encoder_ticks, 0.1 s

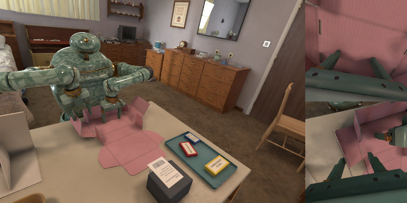R joints 129 45 -87 105 -105 109 -151, 551 -166 109, -1 21 -98, 5 98 21, 66. L joints 125 13 -97 98 -111 102 -128, 527 4 15, 0 0 -100, 1 -100 0, 86. Torso joints 92. Base. Camera 1230 -381 550, -64 63 -45, 65 75 13
3515,2564,1057,3241,857,3294,335,66,3468,2201,948,3163,783,3208,594,86,92,0,0,2048

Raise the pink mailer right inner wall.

3521,2539,1083,3219,881,3295,349,45,3457,2202,943,3164,779,3199,598,86,91,0,0,2048
